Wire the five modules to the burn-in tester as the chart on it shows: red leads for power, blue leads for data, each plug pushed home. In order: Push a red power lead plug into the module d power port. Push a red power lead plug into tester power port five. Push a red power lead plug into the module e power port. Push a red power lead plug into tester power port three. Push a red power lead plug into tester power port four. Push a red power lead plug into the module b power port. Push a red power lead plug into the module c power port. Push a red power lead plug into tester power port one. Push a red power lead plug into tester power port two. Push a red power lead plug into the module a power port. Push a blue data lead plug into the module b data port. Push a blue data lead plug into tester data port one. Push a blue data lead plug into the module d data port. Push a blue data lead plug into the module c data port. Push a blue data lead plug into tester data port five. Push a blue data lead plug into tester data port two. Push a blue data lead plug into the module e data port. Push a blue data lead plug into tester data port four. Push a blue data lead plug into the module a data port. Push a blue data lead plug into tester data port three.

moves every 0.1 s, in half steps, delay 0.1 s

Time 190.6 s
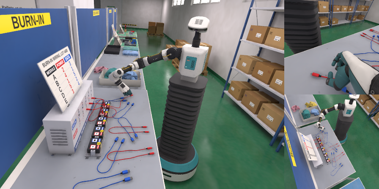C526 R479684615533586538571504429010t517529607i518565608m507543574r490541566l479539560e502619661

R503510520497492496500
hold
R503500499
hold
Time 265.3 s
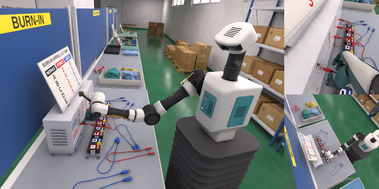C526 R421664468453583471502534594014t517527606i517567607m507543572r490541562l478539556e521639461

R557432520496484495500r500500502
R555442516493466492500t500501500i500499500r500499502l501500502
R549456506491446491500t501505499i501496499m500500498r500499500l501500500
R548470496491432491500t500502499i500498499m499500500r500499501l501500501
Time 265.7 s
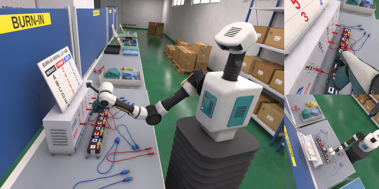C526 R432652471458583464493537593013t517527606i517567607m507543574r490541565l478539559e524643468

R547478489493424492500t501505498i501496498m500500498r500500498l500500499
R549482486495424493500t500499501i500501501m500500502r500500501l500500501
R551486482497424496500t500498501
R553490481499424497500m500500502
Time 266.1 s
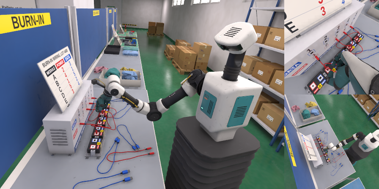C526 R443647469488583445449542575008t518531606i518564607m506543573r490540565l479539559e527645484

R555492482503426499500
R559496484503426499500
R561500485502426501500
R562504486502426501500
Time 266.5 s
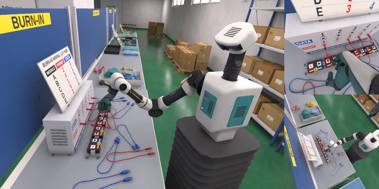C526 R453647466513584447422542547010t517529606i518565608m506543574r490540566l479539560e530645493

R564506487504428502500
R563508489503428504500
R563510489501430503500
R567514491499428502500
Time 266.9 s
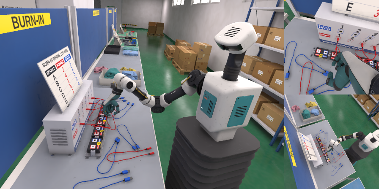C526 R466649465535585461408540505011t517529606i518565608m506543574r490540566l479539560e535644503

R567516493499430502500
R569518494496430503500
R569518494495432502500
R570520497492432502500
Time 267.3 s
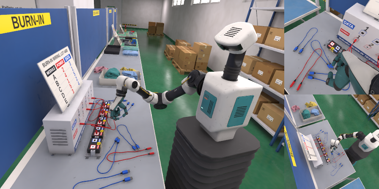C526 R481653465548586483418538457011t517529606i518565608m506543574r490540566l479539560e541641514

R570522497490432501500
R571524500487434500500
R573524499484434500500
R572524501482436499500
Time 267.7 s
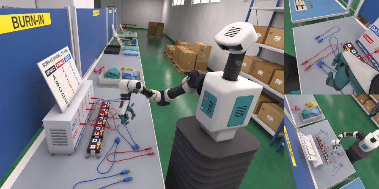C526 R495658465551586501446533422011t517529606i518565608m506543574r490540566l479539560e547639522

R572524501478438499500
R572524501474440497500
R572522501470444497500
R566520500471452495500
